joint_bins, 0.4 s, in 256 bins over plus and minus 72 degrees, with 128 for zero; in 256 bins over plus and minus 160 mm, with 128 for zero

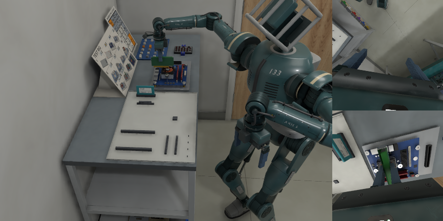R joints 75 107 -76 84 -85 91 12, 251 -664 1006, 0 1 -100, -57 -82 0, 16. L joints 106 58 -84 108 105 -105 53, 413 262 1115, 0 0 -100, 0 100 0, 110. Torso joints 412. Base. Camera 1015 811 1916, -37 -70 -62, -87 50 -4

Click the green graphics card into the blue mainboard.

126 136 120 113 133 121 104 0 128 128 128 128 128 128 128 255 128 128 128 128
